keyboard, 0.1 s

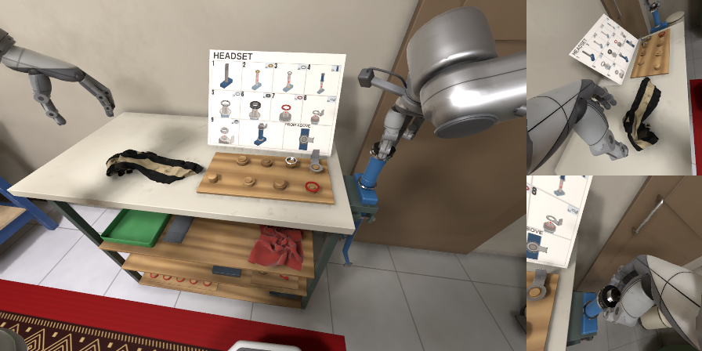R 282 260 383, -1 100 0, 62 1 79, 38, tips 14 22 134, 26 77 135, 6 76 135, -11 44 65. L -435 214 458, 0 100 0, -82 0 -57, 81, tips 11 -2 134, 25 -100 136, 7 -100 135, -11 -100 131. Base. Head 5 42. Camera 392, 0 67 74, 100 0 0

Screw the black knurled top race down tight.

R> e5 x15 L> x1
